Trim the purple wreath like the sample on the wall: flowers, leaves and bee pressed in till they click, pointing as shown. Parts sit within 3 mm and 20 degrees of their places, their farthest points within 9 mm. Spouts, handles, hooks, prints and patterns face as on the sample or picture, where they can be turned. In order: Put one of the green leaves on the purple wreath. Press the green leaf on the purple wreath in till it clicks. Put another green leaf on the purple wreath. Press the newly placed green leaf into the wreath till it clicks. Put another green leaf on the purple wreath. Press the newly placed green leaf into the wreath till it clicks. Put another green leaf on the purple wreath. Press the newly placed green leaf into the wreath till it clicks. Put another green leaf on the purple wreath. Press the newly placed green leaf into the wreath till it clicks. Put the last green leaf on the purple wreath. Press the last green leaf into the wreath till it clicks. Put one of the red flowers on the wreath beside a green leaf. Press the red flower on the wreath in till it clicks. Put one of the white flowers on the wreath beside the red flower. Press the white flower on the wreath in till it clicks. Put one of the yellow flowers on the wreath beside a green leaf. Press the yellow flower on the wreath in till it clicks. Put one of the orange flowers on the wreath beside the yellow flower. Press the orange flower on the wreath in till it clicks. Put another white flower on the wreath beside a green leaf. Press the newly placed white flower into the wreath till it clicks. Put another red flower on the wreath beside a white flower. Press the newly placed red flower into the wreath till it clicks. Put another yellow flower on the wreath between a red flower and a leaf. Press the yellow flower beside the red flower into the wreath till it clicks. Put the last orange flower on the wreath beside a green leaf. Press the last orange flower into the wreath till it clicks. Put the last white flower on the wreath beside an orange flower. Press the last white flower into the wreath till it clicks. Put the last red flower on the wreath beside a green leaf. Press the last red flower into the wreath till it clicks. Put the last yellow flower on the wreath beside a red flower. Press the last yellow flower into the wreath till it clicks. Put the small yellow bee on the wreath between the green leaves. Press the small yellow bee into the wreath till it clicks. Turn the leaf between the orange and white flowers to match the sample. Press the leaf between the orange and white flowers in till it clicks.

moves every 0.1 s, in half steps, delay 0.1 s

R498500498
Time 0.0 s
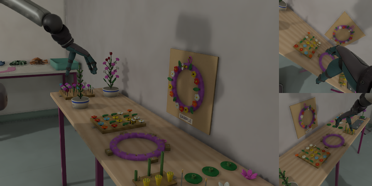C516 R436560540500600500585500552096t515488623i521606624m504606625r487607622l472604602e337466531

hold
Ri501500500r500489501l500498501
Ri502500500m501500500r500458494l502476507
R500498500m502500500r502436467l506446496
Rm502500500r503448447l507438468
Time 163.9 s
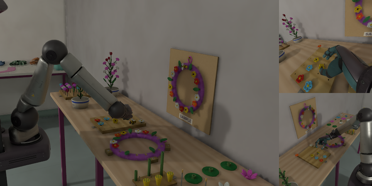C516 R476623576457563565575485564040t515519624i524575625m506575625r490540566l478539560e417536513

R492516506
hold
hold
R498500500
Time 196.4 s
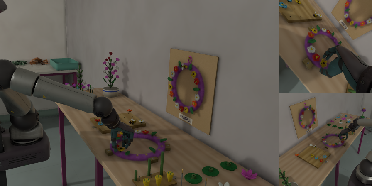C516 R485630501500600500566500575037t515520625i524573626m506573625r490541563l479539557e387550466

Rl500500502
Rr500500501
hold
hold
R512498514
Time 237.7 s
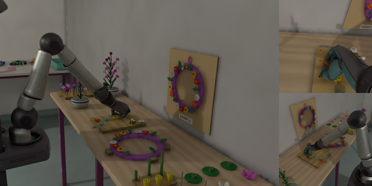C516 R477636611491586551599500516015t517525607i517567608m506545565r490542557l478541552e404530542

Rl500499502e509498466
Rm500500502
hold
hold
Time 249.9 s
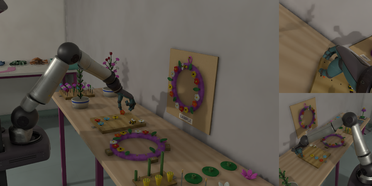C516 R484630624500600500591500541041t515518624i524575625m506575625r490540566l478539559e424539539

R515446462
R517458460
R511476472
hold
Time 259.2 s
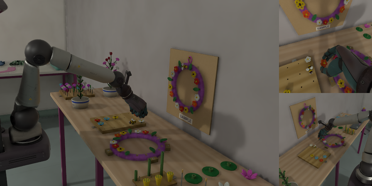C516 R502615561495587550595520475026t515526624i524567625m506567625r490542559l478541554e406535499

R512500380474542507500t501505500r500500499
R508502378472542507500
R506506378472542507500t500505499i500498500
R502508378472542507500t500507498m500497499
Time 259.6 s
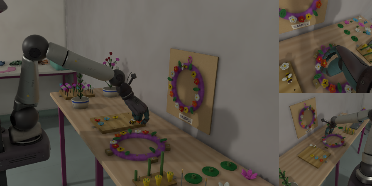C516 R504616542501593537586519452026t515525625i523567625m506567625r490542559l478541553e401531505

R498512378472542507500t500506499e504498514
R496514378472542507500t500506499i499497499
R494516376472540507500t500506499m500496499
R492518376472540507500l500500499
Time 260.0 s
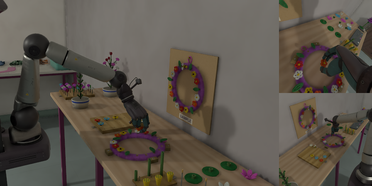C516 R504618522504597523572513431026t515525625i523567625m506567625r490542559l478541553e401530508

R490520380472538509500t500505499i500498500m500497499
R488522388472538509500l501500500
R488520404476532508500t500506499
R489516424480524506500
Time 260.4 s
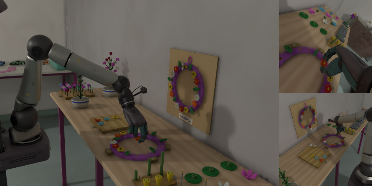C516 R503622503502600507555505417026t515525625i523567625m506567625r490542559l479541553e404531509

R493508452
R494504476492508502500
hold
hold
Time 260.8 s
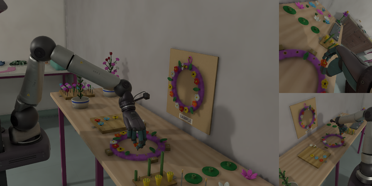C516 R502623495500600500548500412026t515525625i523567625m506567625r490542559l479541553e407532509

hold
hold
R498510498
R496520496e506506488
R496528496
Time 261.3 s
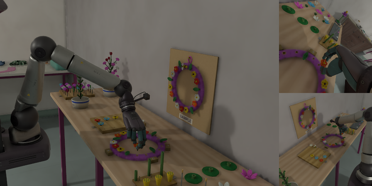C516 R502624495500600500547500412026t515525625i523567625m506567625r490542559l479541553e407532509

R496528498
R498524500
R498522502
R498514500t499505499r500500501l500500501
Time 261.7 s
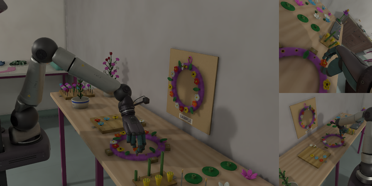C516 R502629494500600500547500412026t515525625i523567625m506567625r490542559l479541553e409533507

hold
hold
R498500500
hold
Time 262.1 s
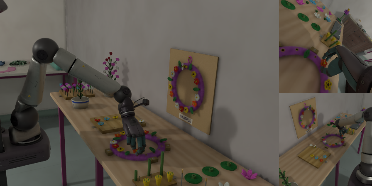C516 R502630494500600500547500412026t515525625i523567625m506567625r490542560l479541554e410534507

hold
R498504500
R498508500t500504499m500498499
R498510500t500501500i500499500m500499500
R498510500t500499500i500501500m500501500
Rt500497500i500504500m500503500
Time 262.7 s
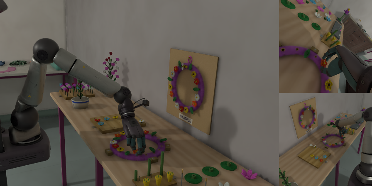C516 R502631494500600500547500412027t515525625i523567625m506567625r490542560l479541554e410534507

Rt500495500i500505500m500505500
R498496500
R498488500t500498500m500503500r500500502l500500502
R498478500
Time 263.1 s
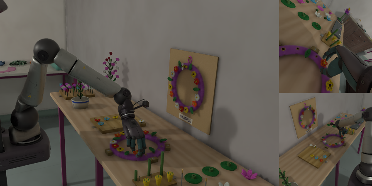C516 R501632494500600500547500412036t514521625i524572626m506571626r490542560l479541554e411534507

R498472500l500500503
R498478500t501501500r500500502
hold
R498494498r500500502l500500501
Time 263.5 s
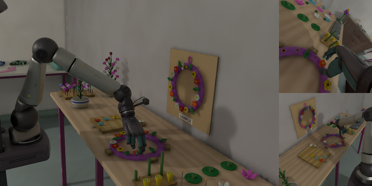C516 R501629494500600500547500412037t515520625i524572626m506573626r490542562l478541557e409533508

Rr499500502
Rl500499501
hold
R500498498r500499501
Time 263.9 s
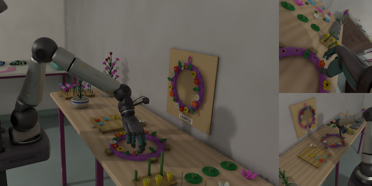C516 R501628494500600500547500412036t515521625i524572626m506573626r490541564l478540558e409533508

R508496484l501499501
R517496468
R519500462r500499501
R517504468
R508514482
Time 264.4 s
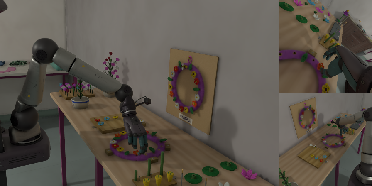C516 R503628491500600500547500412036t515521625i524572626m506573626r490540566l479539559e410534507

R502520492
R500526498
R498532498t500501500
R498534498
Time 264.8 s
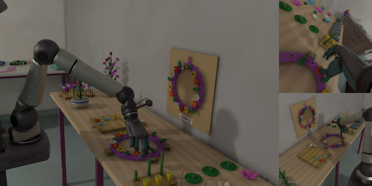C516 R505629489500600500548500412037t515521624i524572626m506573626r490540566l479539559e412535506

hold
R496532498
R496532498498500502500
hold
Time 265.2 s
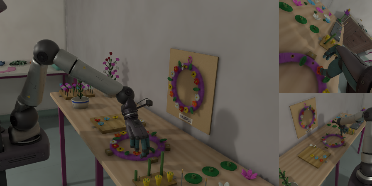C516 R505629489501600501548501412037t514520624i524572626m506573626r490540566l479539559e412535505

Rt502502501
hold
R494528498
R496512498e502502498
R496496498e496498500
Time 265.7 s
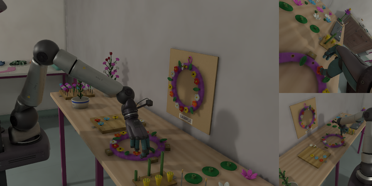C516 R505629489500600502548502412037t514521624i524572626m506573626r490540566l479539559e412535505

R496480498t502502501e490494502
R498466502t501501500i500501500m500501500
R498458518
R497460538498498498500t499498500
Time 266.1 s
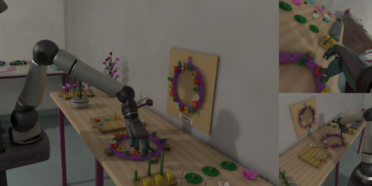C516 R505628488499600501548501412035t516522625i524572626m506573626r490540566l479539559e411535505

R499468568t499498500
R500476594500496500500
R500482620500496500500
R499488636500494500500e515500532
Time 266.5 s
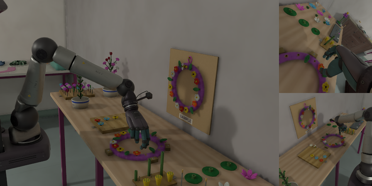C516 R505622497500600500548500413038t515520625i524573626m506574626r490540566l479539559e409533508

R499492646500494500500e523504532
R499496650500494500500e531508533
R501498652500494500500e537512537
R499500652500494500500e541516541
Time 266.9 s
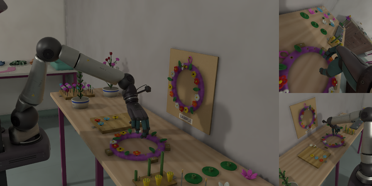C516 R505621516500600500551500414038t515520625i524573626m506574626r490540566l479539559e412533514

R499500652500494500500e543520545
R499500652500494500500e547522549
R499500652500494500500e549526553
R501500652500492500500e553530559
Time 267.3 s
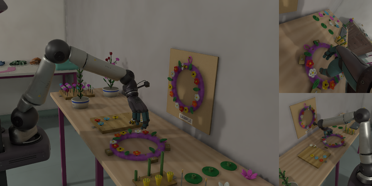C516 R505621542500600500554500416038t515520625i524573626m506574626r490540566l479539559e419536520

R501502652e553536563
R501504650502494500500e553540569
R499508640502494500500e549542571
R498510626e543540569
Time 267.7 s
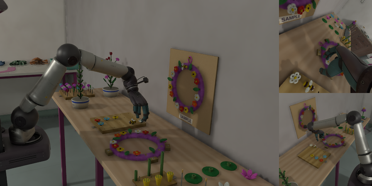C516 R506621566500600500557500418038t515520625i524573626m506574626r490540566l479539559e427541530

R498512602500496500500e533536561
R498512580500496500500e525530548
R499510548
hold
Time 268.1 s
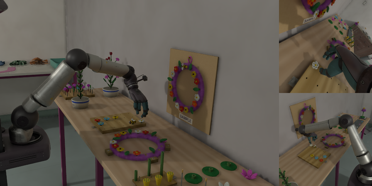C516 R506623585500600500559500419038t515520625i524573626m506574626r490540566l479539559e433547540

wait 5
R500500498
hold
hold
R504518494
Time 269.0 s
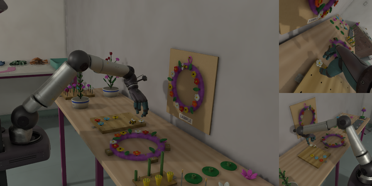C516 R506624588500600500559500420038t515520625i524573626m506574626r490540566l479539559e434548542

R508536492
R510552492
R508552494t500507500i500494500m500495500
R504538496
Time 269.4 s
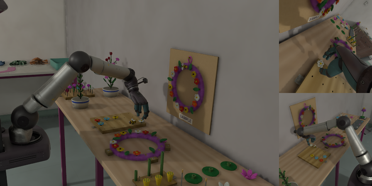C516 R507627587500600500559500420038t515520625i524573626m506574626r490540566l479539559e435549542

R500524498i500494500m500494500
Ri500494500m500494500
Rt500501500i500494500m500494500
Rt500501499i500496499m500500499
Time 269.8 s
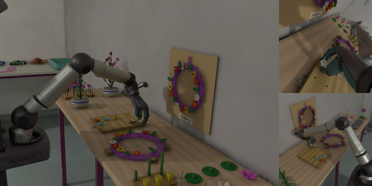C516 R508633587500600500559500420027t515525625i524567626m506568626r490540566l479539559e436551543

Rt500508498m500498499
Rt501514497i499497499m500496498r500500497l500500498
R498498498l501500497
R498490498t501511498i499495499r500500497
